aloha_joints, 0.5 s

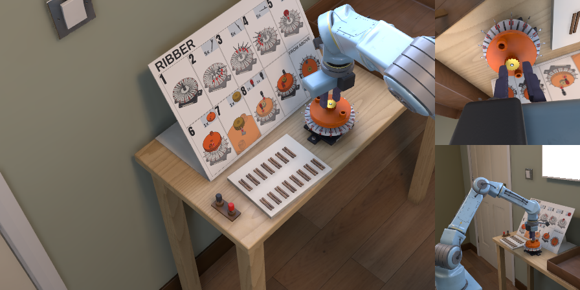R joints -31 43 -50 96 19 70 142, 592 -12 859, 1 0 -100, 22 97 0, 24. Torso joints 397. Camera 4 796 1887, 51 -40 -77, -69 -72 -8
[-0.535, 0.748, -0.877, 1.674, 0.326, 1.214, 2.470, 0.33, 0.397]

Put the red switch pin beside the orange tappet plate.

[-0.562, 0.657, -0.613, 1.638, 0.130, 1.155, 1.880, 0.31, 0.397]
